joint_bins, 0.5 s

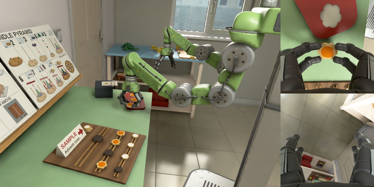R joints 14 24 72 16 121 147 54, 594 -330 130, 0 0 -100, 60 80 0, 126, tips 18 -74 147, 18 74 147, -18 74 147, -18 -74 147. L joints 2 8 53 57 105 165 116, 556 210 41, -1 0 -100, -98 -22 1, 28, tips 18 23 131, 18 -20 130, -18 -21 130, -18 22 131. Torso joints 613. Base. Camera 25 1065 566, 44 -80 -41, -86 -50 5

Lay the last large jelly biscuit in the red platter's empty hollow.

128 128 129 128 128 128 128 255 128 128 128 128 128 128 128 128 128 128 128 128 101 146 103 135 131 125 146 26 128 128 128 128 128 128 128 128 128 128 128 128 128 128 128 128
